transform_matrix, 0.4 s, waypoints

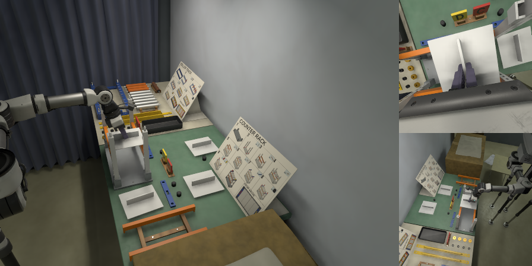R 610 447 208, 31 0 -95, 2 -100 1, 6. Base. Camera 498 -611 908, 35 76 -55, 92 -38 6
matrix: 0.949 0.018 0.315 0.610 0.019 -1.000 0.000 0.447 0.315 0.006 -0.949 0.208; gripper: 0.006
base: 0.000 0.000 0.000

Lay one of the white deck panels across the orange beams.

matrix: 0.950 0.016 0.312 0.610 0.018 -1.000 -0.003 0.445 0.312 0.009 -0.950 0.196; gripper: 0.000
base: 0.000 0.001 0.000
